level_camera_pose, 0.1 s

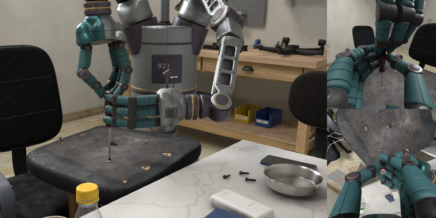R -182 253 1242, 8 100 -2, 91 -6 41, 11, tips 0 -14 230, 37 2 230, 0 25 238, -37 24 238. L -158 307 1227, -100 0 -8, -8 0 100, 25, tips 0 29 232, 37 -27 230, 0 -24 233, -37 -20 237. Camera 461, 0 25 97, 100 -1 0
R454563561508600498591494541011t500500500i500500500m500500500r500500500 L461577557400500492492500600025t500500500i500500500m500500500r500500500

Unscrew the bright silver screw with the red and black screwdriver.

R454564560507600498591495542000t500522489m500477492r500475491 L461579557400501492492500600010t500471488i500513495m500534484r500514494
